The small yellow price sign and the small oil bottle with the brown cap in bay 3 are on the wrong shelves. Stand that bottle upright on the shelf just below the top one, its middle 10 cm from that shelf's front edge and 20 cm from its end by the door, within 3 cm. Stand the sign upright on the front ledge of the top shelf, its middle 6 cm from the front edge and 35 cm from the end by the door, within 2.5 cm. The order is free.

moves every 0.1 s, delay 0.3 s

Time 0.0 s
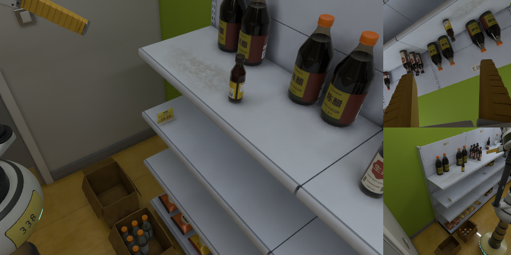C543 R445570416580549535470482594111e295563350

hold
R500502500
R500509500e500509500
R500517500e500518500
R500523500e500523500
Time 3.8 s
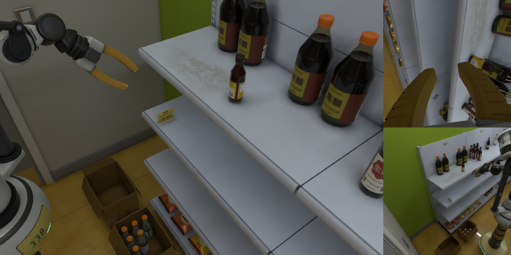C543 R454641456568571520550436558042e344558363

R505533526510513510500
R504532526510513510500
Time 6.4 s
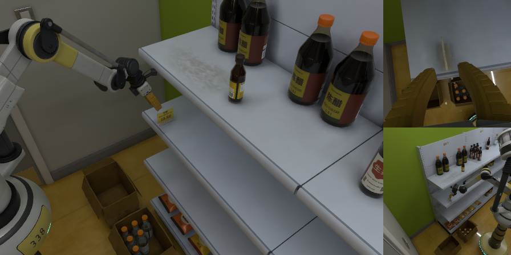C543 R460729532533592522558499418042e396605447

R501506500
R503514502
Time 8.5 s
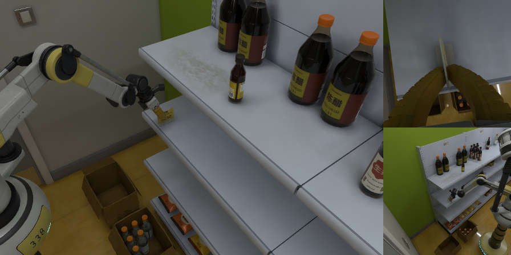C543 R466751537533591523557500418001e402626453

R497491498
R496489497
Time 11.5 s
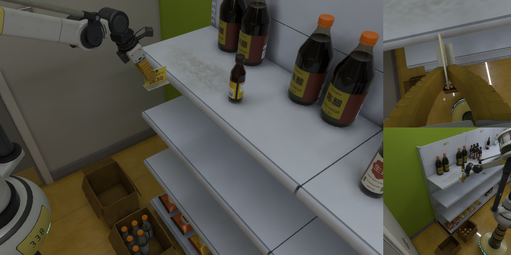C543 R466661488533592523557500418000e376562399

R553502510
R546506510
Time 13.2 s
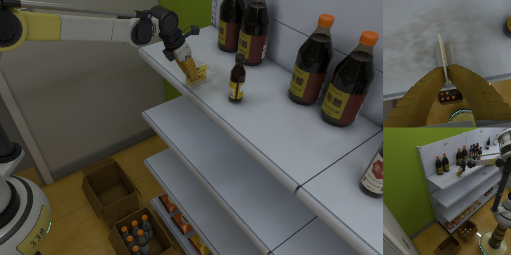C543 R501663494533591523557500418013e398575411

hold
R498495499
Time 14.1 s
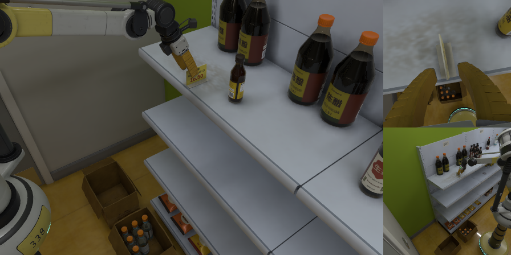C543 R499655491534591523557500418042e393571408

R529492461505505491500
R530493461505505491500
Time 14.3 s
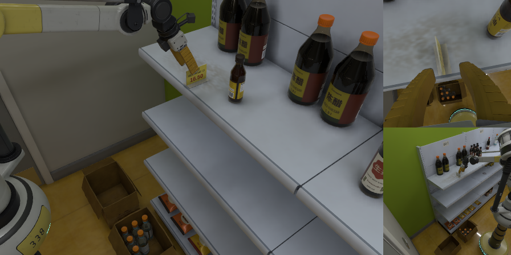C543 R499649487536590525556500417058e390568404

R529494464504505492500
R525494469503504493500
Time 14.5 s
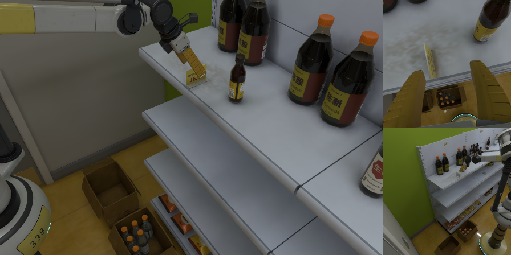C543 R504646479542587527553501415083e389566400

R517495478502503495500
R510498487501502497500
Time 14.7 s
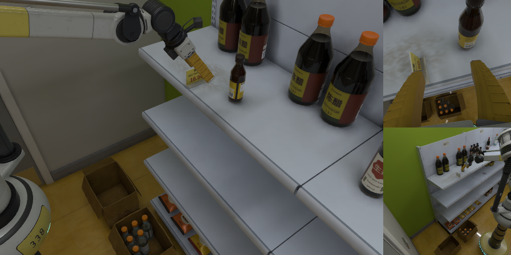C543 R511644471548583528550501413084e388565396

R504499494500501498500
hold
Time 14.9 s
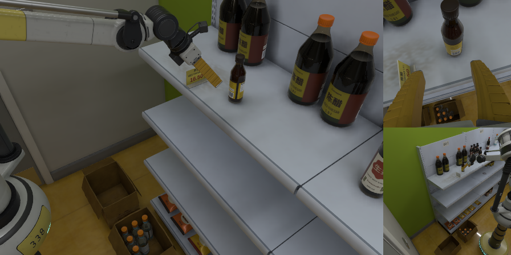C543 R517643464553580529547501412084e388565394

R500500500
hold
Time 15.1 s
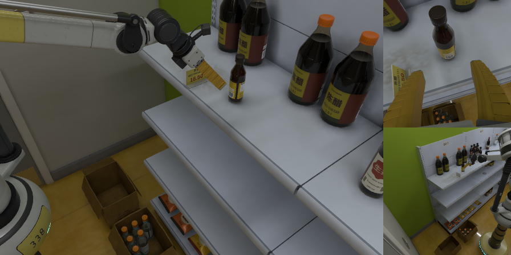C543 R519643461555578529546501411084e388564393

hold
hold
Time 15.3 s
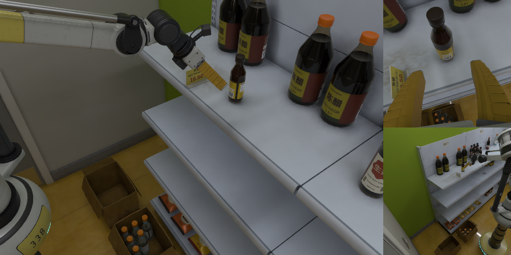C543 R519642460556578529546500411084e388564393

R504502502
R510505505
R519511510
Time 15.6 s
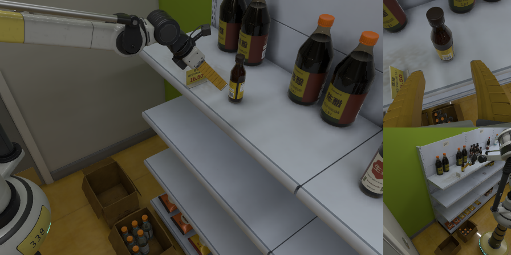C543 R519643460556578529546500411084e388564393

R527515513
R532518515
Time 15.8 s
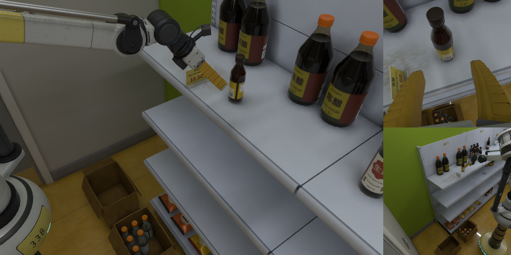C543 R520643460556578529546500411084e388565393

R534518516
R529515514
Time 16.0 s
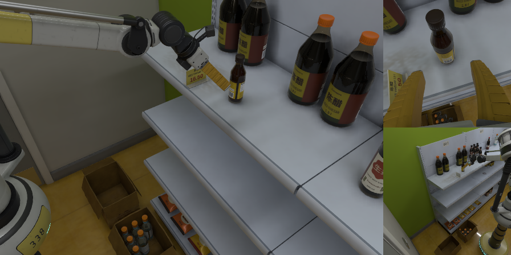C543 R523645462556578529546500411084e392567395

R521511510
R513507507
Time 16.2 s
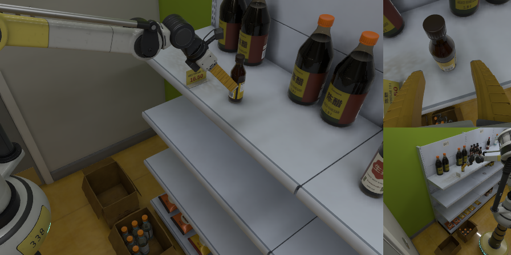C543 R530649466556578529546500411084e399571399

R509505504
R506503503
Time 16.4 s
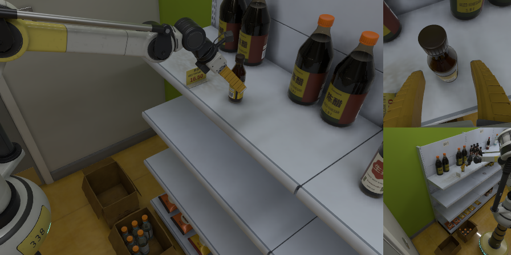C543 R537652469556578529546500411084e405576402

hold
hold
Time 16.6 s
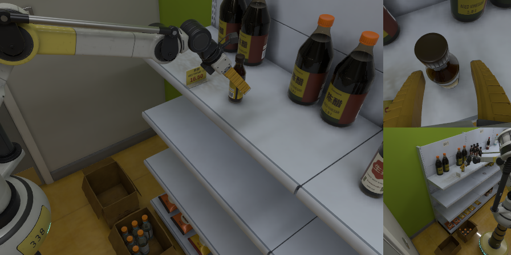C543 R540654471556578529546500411084e408578403

R499500499500500500460
R500500500500500500460
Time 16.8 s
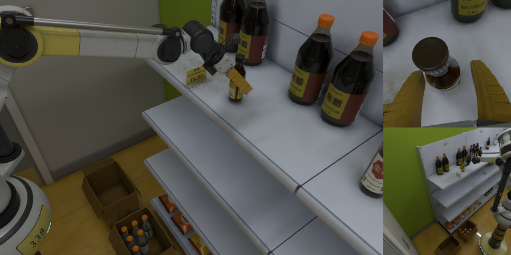C543 R542655471556578529546500411084e409579404

R500500500500500500460
hold
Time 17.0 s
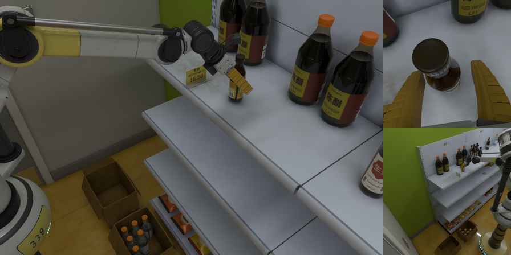C543 R542655471556578529546500411084e409579404

hold
R500500500500500500460
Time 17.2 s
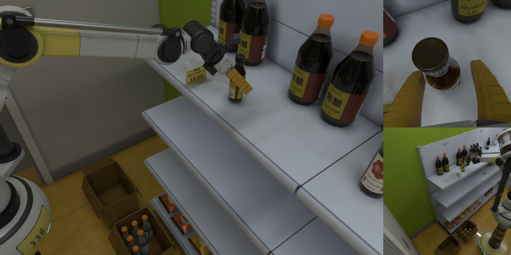C543 R542655471556578529546500411084e409579404

R500501500500500500460
R501501500500500500490
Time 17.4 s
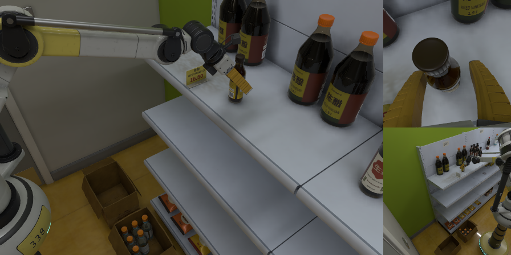C543 R541655471556578529546500411071e409579404

R501501500500500500490
R501501500500500500490
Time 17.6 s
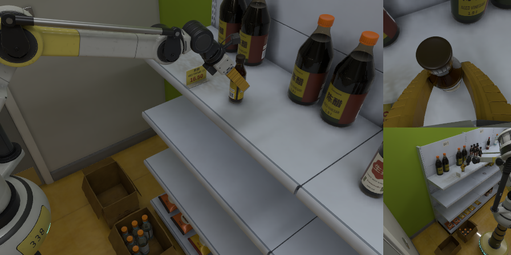C543 R541655471556578529546500411049e409579404

R500501500500500500490
R499496499500500500490
